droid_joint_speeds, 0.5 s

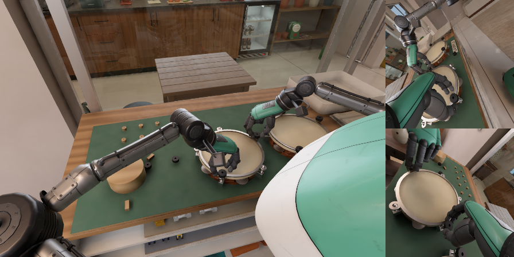R joints 114 52 -85 97 106 -64 -20, 602 -127 80, -1 -1 -100, 45 89 -2, 17, tips 15 33 123, 23 63 124, 6 66 124, -10 40 61, -21 39 55. L joints 123 56 -89 123 107 -60 -7, 468 53 96, -1 2 -100, -27 96 2, 30, tips 15 -25 124, 24 -70 125, 6 -70 125, -10 -41 62, -21 -39 55. Torso joints 112. Base. Camera 112 214 569, 75 -16 -64, -22 -98 -1

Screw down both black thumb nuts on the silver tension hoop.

[0.32, -0.14, -0.34, 0.45, -1.17, -0.41, 2.64, 0.98, -0.001, 0.002, 0.000, 0.000, -0.002, 0.000, 0.000, -0.002, 0.000, 0.000, 0.001, -0.005, -0.001, 0.002, -0.004, 0.40, -0.32, -0.25, 0.35, -0.97, -0.60, 2.64, 0.67, 0.000, 0.000, 0.000, 0.000, -0.002, 0.002, 0.000, 0.000, 0.000, 0.000, 0.000, 0.006, 0.000, -0.001, 0.006, 0.000, 0.000, 0.000, 0.000]
